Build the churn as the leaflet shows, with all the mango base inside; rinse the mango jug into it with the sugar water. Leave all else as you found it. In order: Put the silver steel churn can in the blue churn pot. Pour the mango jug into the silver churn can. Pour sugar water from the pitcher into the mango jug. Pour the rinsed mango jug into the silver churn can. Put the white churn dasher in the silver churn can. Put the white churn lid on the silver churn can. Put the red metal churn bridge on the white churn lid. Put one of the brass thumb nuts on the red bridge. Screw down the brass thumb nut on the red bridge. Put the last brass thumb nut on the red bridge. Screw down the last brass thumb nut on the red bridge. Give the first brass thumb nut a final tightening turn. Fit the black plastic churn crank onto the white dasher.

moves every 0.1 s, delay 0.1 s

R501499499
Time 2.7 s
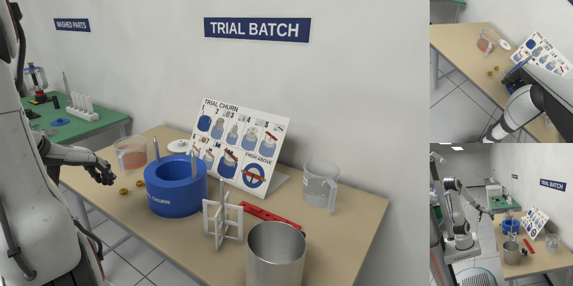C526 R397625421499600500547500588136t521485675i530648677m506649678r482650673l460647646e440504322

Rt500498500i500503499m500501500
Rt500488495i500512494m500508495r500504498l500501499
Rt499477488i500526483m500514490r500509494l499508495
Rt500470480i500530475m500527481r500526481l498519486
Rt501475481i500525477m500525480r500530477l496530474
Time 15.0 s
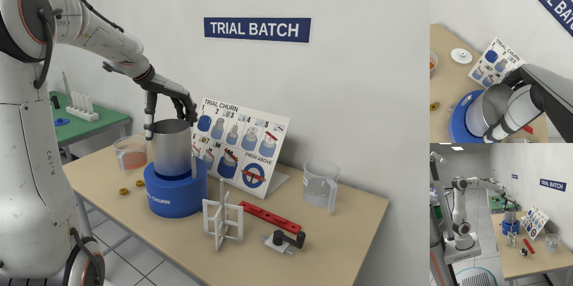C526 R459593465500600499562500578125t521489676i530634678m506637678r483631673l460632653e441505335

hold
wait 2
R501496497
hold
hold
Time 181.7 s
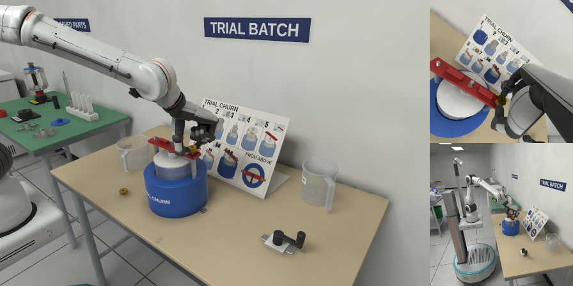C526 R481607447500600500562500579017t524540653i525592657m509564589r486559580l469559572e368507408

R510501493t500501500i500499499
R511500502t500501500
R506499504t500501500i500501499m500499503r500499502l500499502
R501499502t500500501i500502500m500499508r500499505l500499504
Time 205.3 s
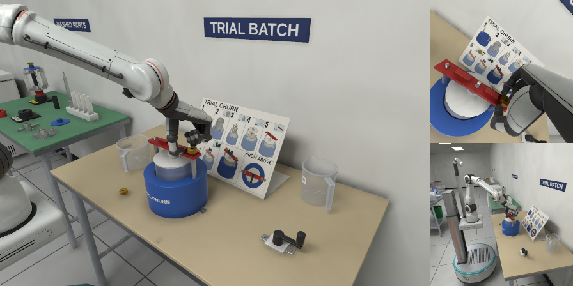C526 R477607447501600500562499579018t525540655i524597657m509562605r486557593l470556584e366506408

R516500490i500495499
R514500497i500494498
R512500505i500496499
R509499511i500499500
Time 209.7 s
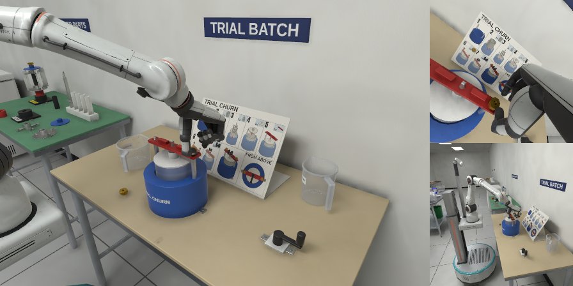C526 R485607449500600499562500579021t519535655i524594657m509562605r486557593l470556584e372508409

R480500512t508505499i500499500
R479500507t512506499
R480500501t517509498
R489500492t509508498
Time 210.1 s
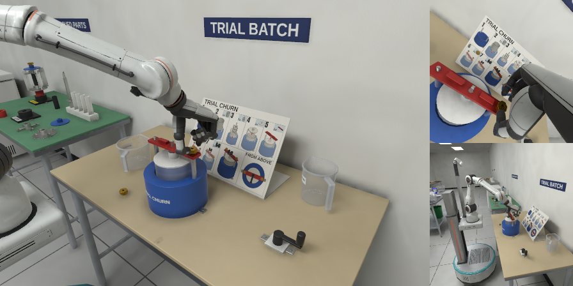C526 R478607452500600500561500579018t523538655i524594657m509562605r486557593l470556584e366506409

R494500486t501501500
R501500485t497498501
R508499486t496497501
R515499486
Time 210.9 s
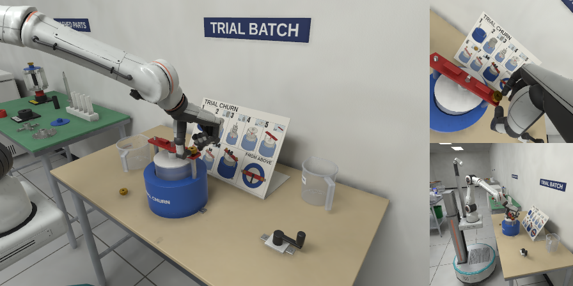C526 R484608444500600500562500579017t524539654i524594656m509562605r486557593l470556584e372507408

Ri500501500
hold
hold
R499479500t499496500i499503500
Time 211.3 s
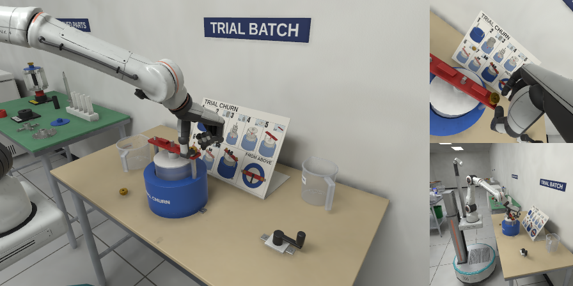C526 R485608445500600500562500579017t524540654i524594656m509562605r486557593l470556584e372508408

R496462501500499500500
R481468505500493500500
R465486511500486500500
R455497515500482500500
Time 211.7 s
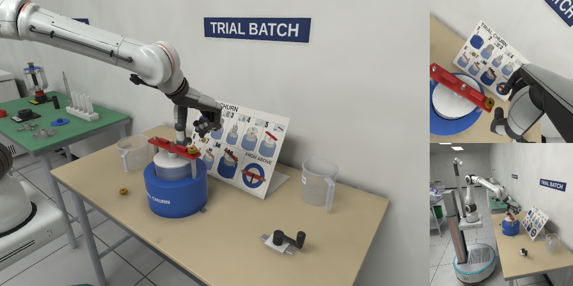C526 R480596447501600500556500583022t524536654i524597656m509562605r486557593l470556584e364506407

R453501516500481501500
R454503515500481502500
R454504515500481502500
R454504516500482502500
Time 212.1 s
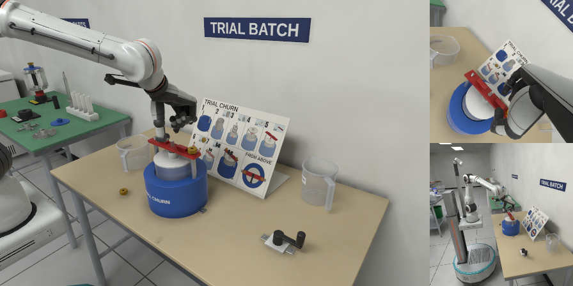C526 R460597454502600500530500595022t524536654i524597656m509562605r486557593l470556584e355504407

R453503516500481502500
R454503515500481502500
R453504515501481502500
R453505515501481502500
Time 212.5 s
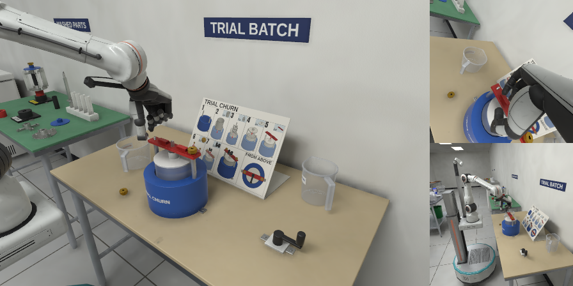C526 R440598461502600500503500600022t524536654i524597656m509562605r486557593l470556584e346504406

R454506515500481502500
R458511514500482502500
R461517513500481502500
R466526511500481502500
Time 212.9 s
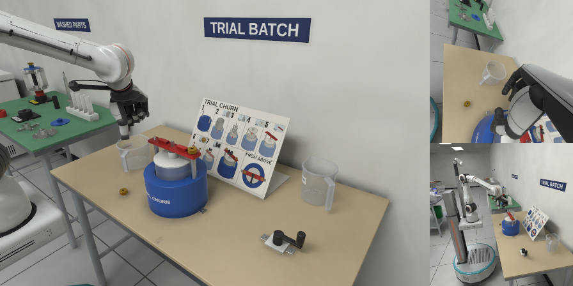C526 R421602467501600500475501597022t524536654i524597656m509562605r486557593l470556584e342504404

R472535509500482501500
R480541507501484501500
R487543504501486502500
R493544501501488501500
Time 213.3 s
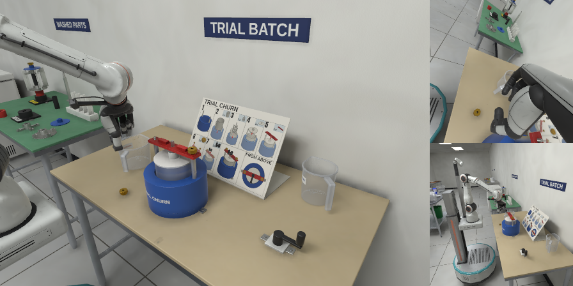C526 R410618471501600500450501587022t524536654i524597656m509562605r486557593l470556584e351504408

R497544500501490500500
R499544500501491500500
R500544499500491500500
R500542499500492500500
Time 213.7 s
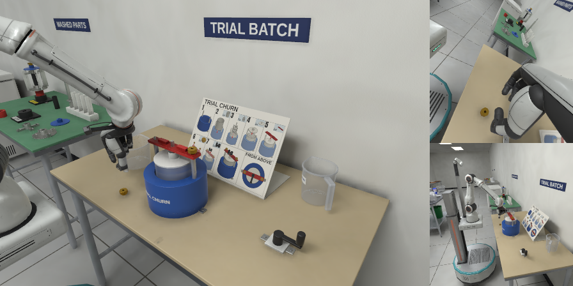C526 R409638472500600500437500578022t524536654i524597656m509562605r486557593l470556584e366507416

R499537499501493500500
R499521500501495499500
R500506500
hold
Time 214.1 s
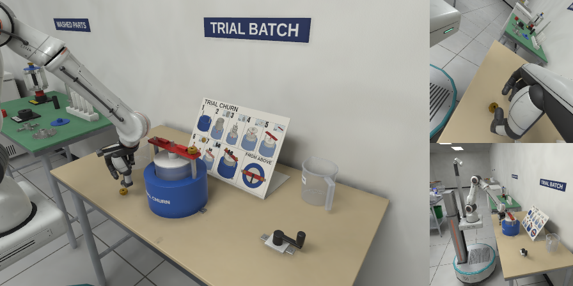C526 R409651472500600500430500572022t524536654i524597656m509562605r486557593l470556584e375510420

hold
hold
hold
R500499499
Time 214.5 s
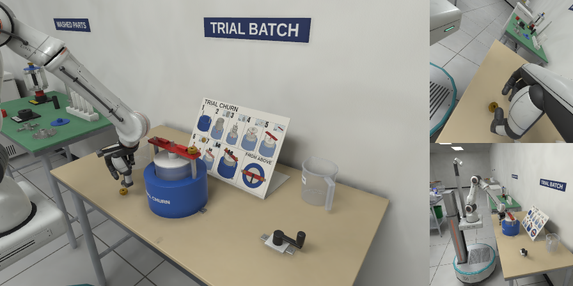C526 R409651472501600500430500572022t524536654i524597656m509562605r486557593l470556584e375510420

hold
hold
hold
R501512500500502501500
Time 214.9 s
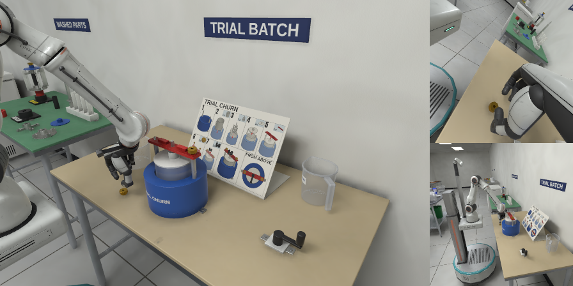C526 R409651471501600500431500572022t524536654i524597656m509562605r486557593l470556584e375510420

R502525500500504501500
R501526499
R499519499500501500500
R499511500
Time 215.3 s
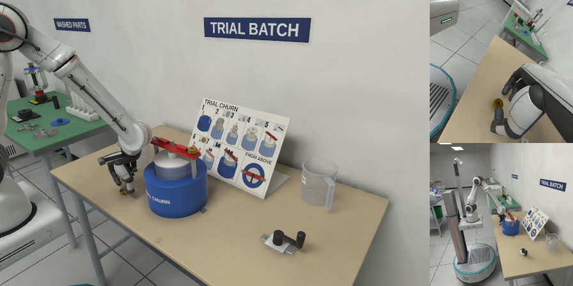C526 R410660471499600500433500574022t524536654i524597656m509562605r486557593l470556584e383513424

hold
hold
hold
Rt501506500i500498500
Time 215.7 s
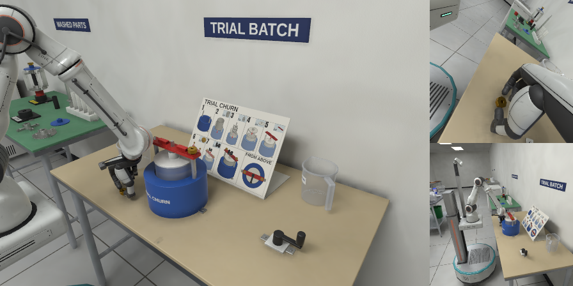C526 R410662472499600500433500574022t524536654i524597656m509562605r486557593l470556584e383514424

Rt501508500i501495500
hold
Rt500502500i500495500
Ri500495500
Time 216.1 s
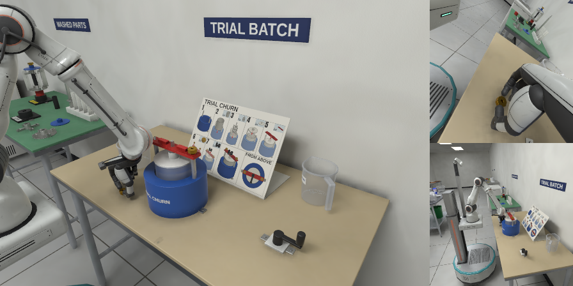C526 R410662472499600500433500574013t525543655i525593656m509562605r486557593l470556584e383514424

Rt499500500
Rt500502500i501495500
Rt500499500i500499500
Rt501506497i501494497m500500498r500500498l500500499
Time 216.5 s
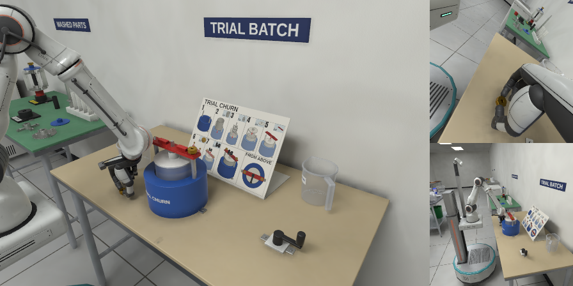C526 R410662472499600500433500575011t524543655i525589657m509562605r486557593l470556584e383514424

Rt501513494i502487493m500499495r500500496l501500496
Rt502519492i503483491r500500496
Rt502517493m500500495r500500496l501501496
Rt502518493i503483492m500500495r500500496l501501496
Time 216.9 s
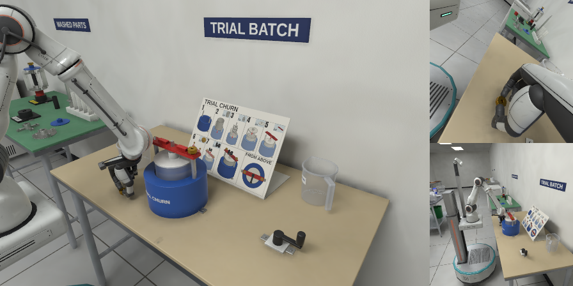C526 R410662472499600500433500574009t524544654i525588656m509561601r486557590l470556581e383514424

Rr500500496
Rm500500496r500501496l500501497
R500498499t502518492m500500496r499501496l500501497
R500493499
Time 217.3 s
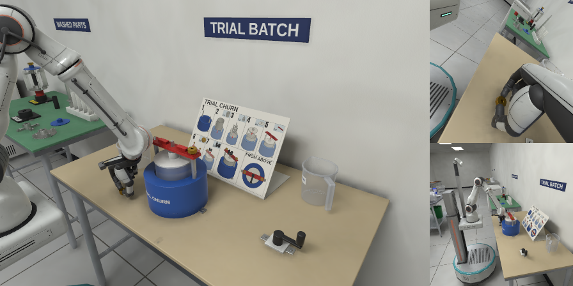C526 R410662472499600500433500574009t525544654i525588656m509561595r486557585l470557577e383514424

R500485499500501500500m500501496r499501496l500501497
R500475499500502500500
R499466500500504500500
R500459500500505500500m500502498r500502499l500501499
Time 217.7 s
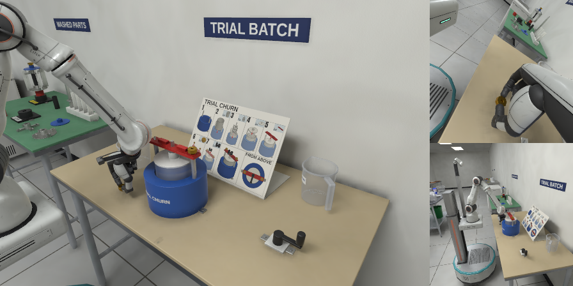C526 R410654471500600500435500576009t525544654i525588656m509562591r486558581l469558573e375509419

R500454500500506500500
R502451500499507500500
R504450500499508501500r500502499
R510453501500510501500
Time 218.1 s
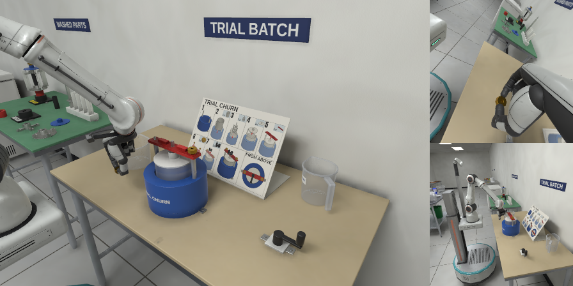C526 R410633472501600500443500582010t525544654i525588656m509564589r486560580l469559573e358505411

R517455502500512501500
R523460503499514501500
R528466504499516501500
R532473505500517500500
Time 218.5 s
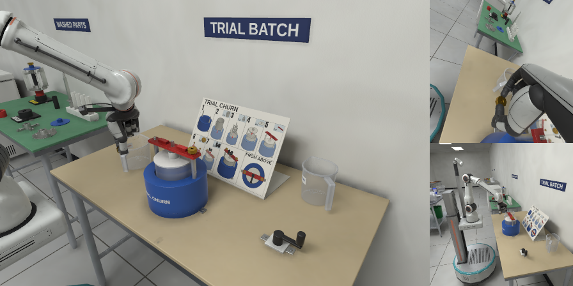C526 R418614472499600500460500592010t525544654i525588656m509564589r486561580l469559572e352504408

R534479504500517500500
R534482504500517500500
R534482504500517499500
R534482504500517499500
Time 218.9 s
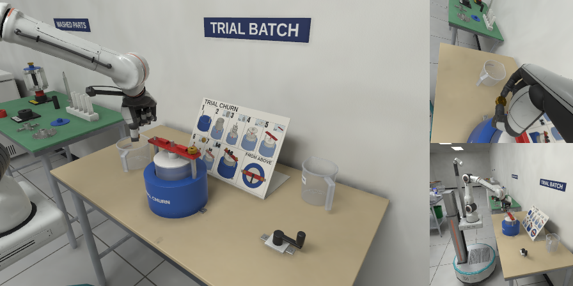C526 R433605475498600500486500599010t525544654i525588656m509564589r486561580l469559572e354504409

R532486504500516499500
R522500503500511498500
R510514501500505498500
R503514500
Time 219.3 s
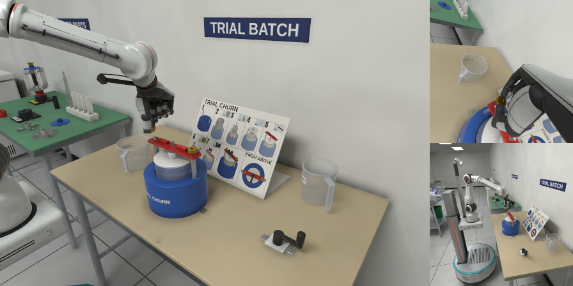C526 R444602476498600500505500600010t525544654i525588656m509564589r486561580l469559572e358505410

hold
hold
hold
R500501501501500500500
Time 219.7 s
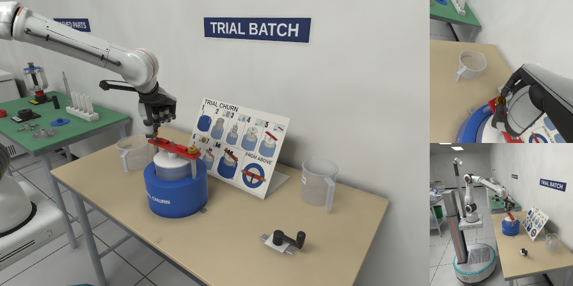C526 R445605476499600500506500600010t525544654i525588656m509564589r486561580l469559572e358505410

R501502503502500501500
R501504502
R500504500
R499505499
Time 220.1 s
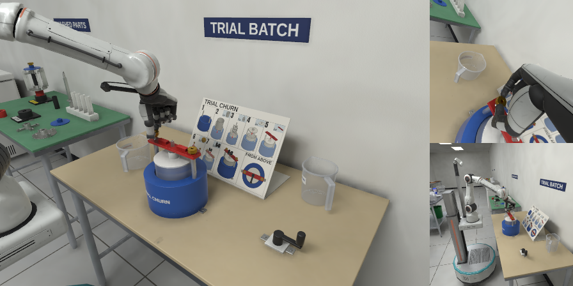C526 R445606477498600502506498600010t525544654i525588656m509564589r486561580l469559572e359505410

R499507499500501500500
R499507499500507500500
R499507499500513500500
R499506498500515500500
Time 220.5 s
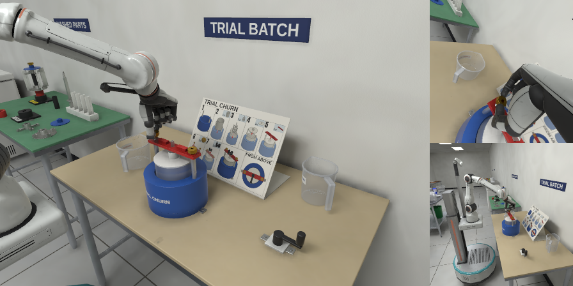C526 R446606477498600502513498599010t524544653i525588656m509564589r486561580l469559572e357504409

R499506498499516500500
R499506498499516500500
R499506498500515500500
R498506498500515499500
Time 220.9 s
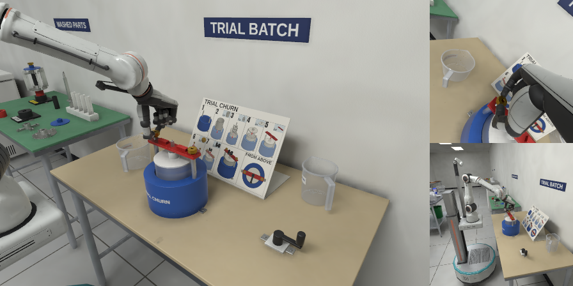C526 R446606477498600502536498593010t524544653i525588656m509564589r486561580l469559572e350504407

R498506498500516499500
R498506498500516500500
R498506498499515500500
R498506498499509500500
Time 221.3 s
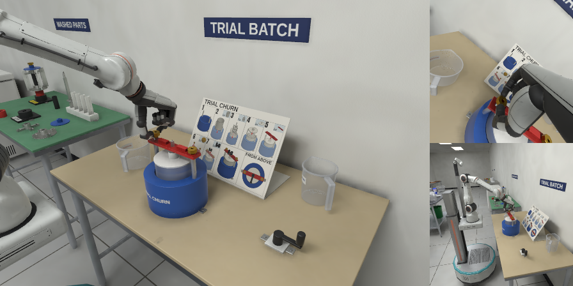C526 R446606476499600503557498582010t523544653i525588656m509564589r486561580l469559572e344504405

hold
hold
hold
hold
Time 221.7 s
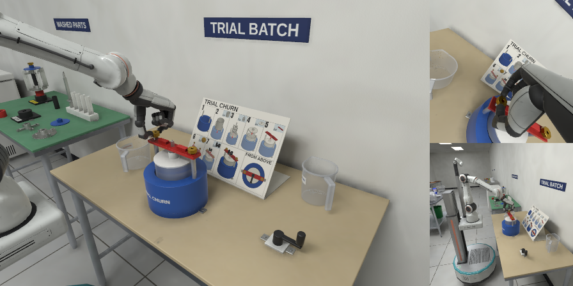C526 R446606476499600503561498579010t524544653i525588656m509564589r486561580l469559572e344504404

hold
R497506499
hold
hold
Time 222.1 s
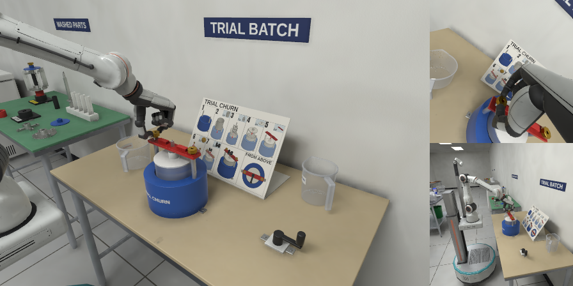C526 R446606476500600503561498579010t524545653i525588656m509564589r486561580l469559572e343504404

R498506498
hold
R499506498
Rt504517494i504481491
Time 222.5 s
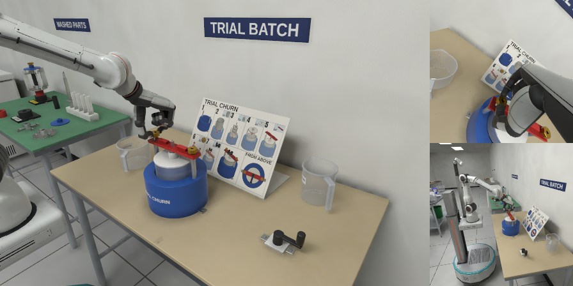C526 R446606476500600503561498579010t524544653i525588656m509564589r486561580l469559572e344504404

R500506499
R500506500
R499506501
R498506502
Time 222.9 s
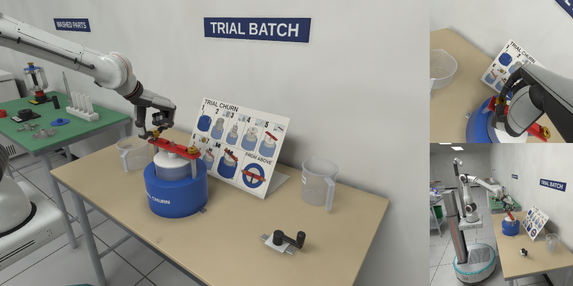C526 R446606476499600503561498579010t525544653i527588656m509564589r486561580l469559572e344504405

R497506502
R496506502
R496506501
R496506500
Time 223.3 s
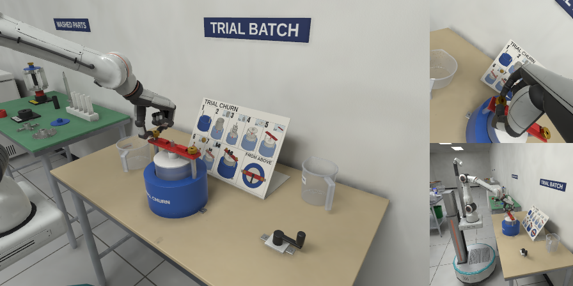C526 R446606476500600503561498579010t524544653i527588656m509564589r486561580l469559572e344504404

R496506498
hold
R499503498
R500502498500501500500
